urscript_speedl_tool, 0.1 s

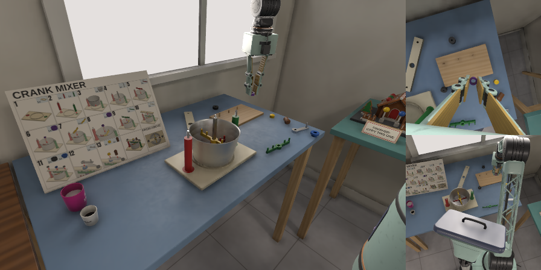R 241 339 1006, 0 100 2, 94 -1 33, 22. Base. Camera 488, 2 51 86, 100 -3 0

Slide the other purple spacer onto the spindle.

speedl(in_tool([-0.154, -0.187, -0.112, -0.01, -0.04, -0.28]), a=5)
rq_move(236)
set_base([0.000, 0.000, 0.00])
